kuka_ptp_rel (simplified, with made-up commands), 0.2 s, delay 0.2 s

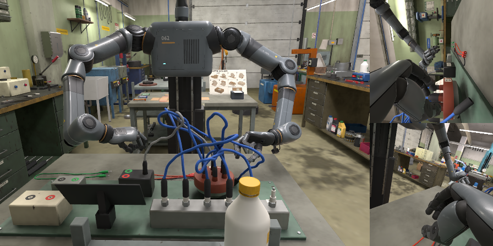R joints 62 49 -105 61 -22 82 68, 432 -151 126, -49 16 -86, -32 88 35, 21, tips 17 28 123, 25 66 125, 6 66 124, -13 40 67. L joints -2 65 -48 87 -1 54 -16, 453 251 105, 75 -47 -46, 29 86 -41, 24, tips 16 -27 123, 25 -67 124, 6 -67 124, -13 -41 67. Torso joints 783. Base. Camera 1281 107 473, -96 -8 -28, -8 100 -1

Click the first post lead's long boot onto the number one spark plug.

R: PTP_REL {A1 0.00, A2 0.05, A3 0.00, A4 0.08, A5 -0.01, A6 -0.04, A7 0.00}
R: GRIP(21.3)
L: PTP_REL {A1 8.50, A2 -5.55, A3 -6.52, A4 -14.09, A5 -1.89, A6 9.39, A7 7.09}
L: GRIP(23.9)
